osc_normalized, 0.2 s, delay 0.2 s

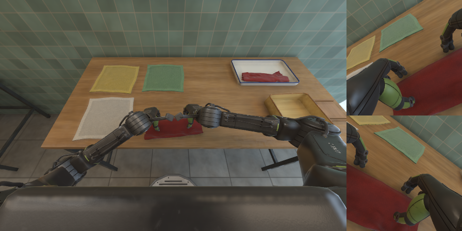R 420 -72 33, -1 15 -99, 100 10 1, 55, tips 15 12 125, 23 82 125, 6 82 125, -10 40 66, -22 39 59. L 404 77 34, 2 -17 -99, -99 -10 0, 56, tips 15 -11 124, 24 -82 126, 7 -83 125, -10 -40 66, -21 -40 59. Base. Head 0 57. Camera 92 0 586, 54 0 -84, 0 -100 0

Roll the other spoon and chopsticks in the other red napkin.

[0.000, -0.002, -0.021, 0.000, 0.000, 0.000, -0.16, 0.000, 0.000, 0.000, 0.000, 0.000, 0.000, 0.000, 0.000, 0.000, 0.000, 0.000, 0.000, 0.000, 0.000, 0.000, 0.001, -0.002, -0.027, 0.000, 0.000, 0.000, -0.17, 0.000, 0.000, 0.000, 0.000, 0.000, 0.000, 0.000, 0.000, 0.000, 0.000, 0.000, 0.000, 0.000, 0.000, 0.000, 0.000, 0.000, 0.000, 0.000, 0.000]
